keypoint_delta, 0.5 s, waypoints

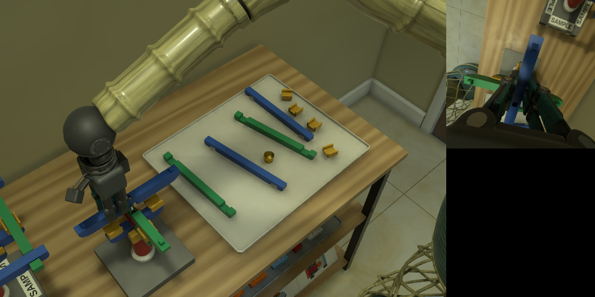R -227 868 557, -1 100 0, -64 -1 77, 19. Base. Camera 1147, 0 78 63, 100 0 0

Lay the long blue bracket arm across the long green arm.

R500506500495500508507501493 B500500500
